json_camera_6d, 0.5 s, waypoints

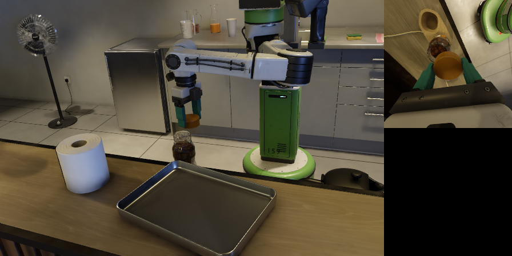R -8 -29 1158, 9 90 43, 66 -38 65, 64. Camera 1528, -9 -90 -43
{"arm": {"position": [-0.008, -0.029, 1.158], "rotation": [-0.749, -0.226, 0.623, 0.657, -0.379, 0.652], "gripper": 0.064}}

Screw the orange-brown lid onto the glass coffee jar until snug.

{"arm": {"position": [-0.035, -0.001, 1.164], "rotation": [-0.749, -0.221, 0.625, 0.657, -0.374, 0.654], "gripper": 0.047}}
